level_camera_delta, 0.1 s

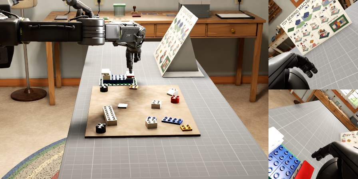R -16 499 1741, 0 100 0, -6 0 100, 80, tips 12 -8 104, 19 83 106, 5 86 105, -8 34 55, -18 33 50. L -232 363 2012, 0 100 0, -95 0 -31, 44, tips 13 -11 104, 20 -67 105, 5 -67 105, -9 -34 55, -18 -32 50. Base. Camera 565, 0 32 95, 100 0 0

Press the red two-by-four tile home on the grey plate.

R500515501500501499500t500500500i500503499m500501499l500500500 L500500500500500500501t500500500i500500500m500500500r500500500l500500499 B500500500
